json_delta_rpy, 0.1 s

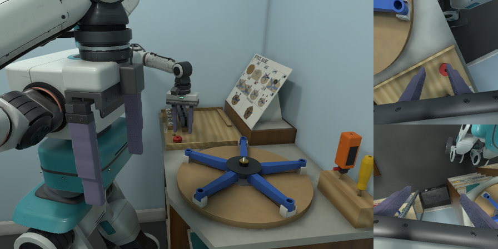R 300 -330 1122, 0 0 -100, 0 100 0, 128. L 228 401 862, 0 0 -100, -100 -1 0, 54. Base. Camera 481 -667 1350, -20 90 -39, 98 22 0

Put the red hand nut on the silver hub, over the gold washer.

{"left": {"position": {"x": -7.6, "y": 5.9, "z": -6.7}, "rotation": {"roll": -0.2, "pitch": -0.1, "yaw": 0.1}}}
